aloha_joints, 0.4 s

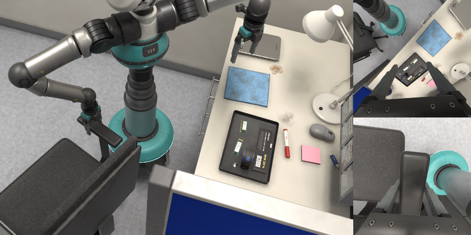R joints -18 79 -63 134 11 -53 55, 56 -257 642, 1 3 -100, -40 92 2, 60. L joints 140 66 -107 113 120 -109 54, 299 261 1104, -1 0 -100, -8 100 0, 80. Torso joints 186. Camera 976 -497 2074, -46 34 -82, 49 87 8
[2.437, 1.152, -1.859, 1.973, 2.100, -1.905, 0.938, 1.00, -0.311, 1.386, -1.095, 2.335, 0.190, -0.924, 0.962, 0.75, 0.186]

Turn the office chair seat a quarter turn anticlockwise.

[2.436, 1.150, -1.859, 1.971, 2.099, -1.904, 0.938, 1.00, -0.430, 1.524, -1.180, 2.261, -0.073, -0.700, 0.919, 0.63, 0.185]
